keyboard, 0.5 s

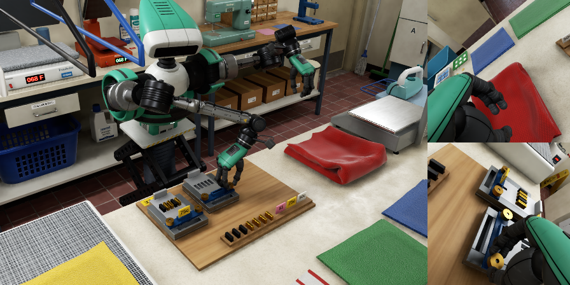R 70 808 1145, 1 100 -2, -86 0 -52, 16, tips 14 31 124, 24 61 125, 6 64 124, -10 43 56, -22 42 51. L 334 606 1465, 1 100 -1, -67 1 74, 24, tips 15 -28 124, 24 -66 125, 7 -66 125, -10 -40 66, -22 -39 60. Base. Camera 870, 1 49 87, 100 -2 0

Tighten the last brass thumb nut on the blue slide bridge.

R> a1 r5 s1 e1 z7 thumb -2 -15 4 index 1 7 1 middle 1 8 2
